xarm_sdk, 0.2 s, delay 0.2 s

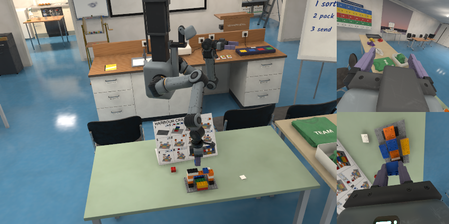R 384 -596 928, 0 0 -100, 34 -94 0, 31. L 518 127 1421, 99 -15 2, -15 -99 3, 94. Base. Camera 636 -1854 2014, -27 82 -50, 96 28 -6
right.set_servo_cartesian([383.7, -595.7, 928.1, -179.8, -0.1, 19.7])
right.set_gripper_position(278)
left.set_servo_cartesian([518.0, 127.0, 1421.3, 58.2, -88.2, 113.0])
left.set_gripper_position(850)
base.move(0.0, 0.0, 0.0)

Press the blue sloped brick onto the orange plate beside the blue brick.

right.set_servo_cartesian([454.6, -574.3, 906.9, -180.1, -0.1, 23.0])
right.set_gripper_position(3)
left.set_servo_cartesian([518.0, 127.2, 1421.3, 58.0, -88.2, 113.1])
